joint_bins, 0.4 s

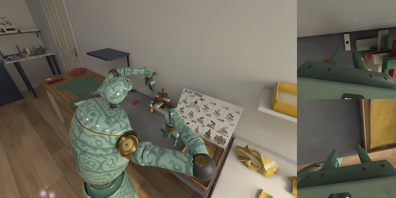R joints 140 65 -105 139 -107 108 -155, 393 -247 102, 0 0 -100, 21 -98 0, 59. L joints 134 43 -109 83 129 -94 60, 665 277 144, 25 -3 -97, -11 -99 0, 38. Torso joints 139. Base. Camera -44 -625 789, 50 67 -55, 80 -60 -1

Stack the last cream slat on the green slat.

128 128 128 128 128 128 128 137 111 112 117 107 123 138 164 89 128 128 128 128
